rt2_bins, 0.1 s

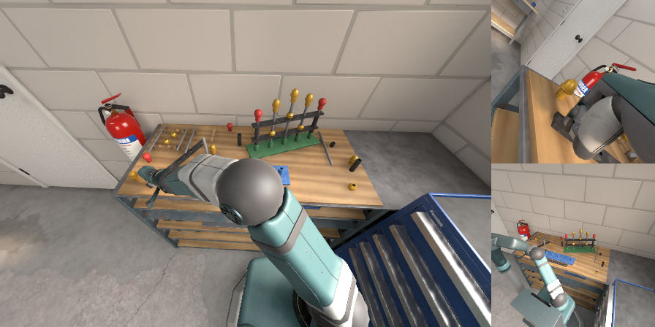R 312 658 30, 16 39 -91, 34 84 42, 0, tips 21 44 80, 17 48 125, 6 44 75. Base. Head 13 49. Camera 17 189 595, 64 14 -75, 22 -98 0

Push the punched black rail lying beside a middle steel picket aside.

0 123 136 128 129 128 131 255 128 128 128 128 128 128 128 128 128 128 128 128 128 128
